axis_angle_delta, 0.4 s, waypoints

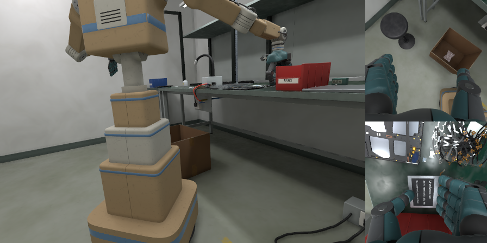R 454 -719 801, 0 0 -100, 75 -66 0, 59, tips 0 -44 180, 43 40 183, 14 40 183, -14 40 183, -43 40 183. L 607 462 963, 44 0 -90, -1 -100 0, 156, tips 0 97 180, 43 -93 183, 14 -93 183, -14 -93 183, -43 -93 183. Camera -862 -531 858, 93 31 -22, 30 -95 -7

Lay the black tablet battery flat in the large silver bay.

right position: 1.6 14.4 1.2; rotation: 0.05 -0.05 -1.00 6.5; gripper: 4.4; thumb: 0.0 0.9 -0.2; index: 0.0 -0.3 -0.1; middle: 0.0 -0.3 -0.1; ring: 0.0 -0.3 -0.1; little: 0.0 -0.3 0.0
left position: -0.1 0.0 0.0; index: 0.0 0.0 0.0; middle: 0.0 0.0 0.0; ring: 0.0 0.0 0.0; little: 0.0 0.0 0.0
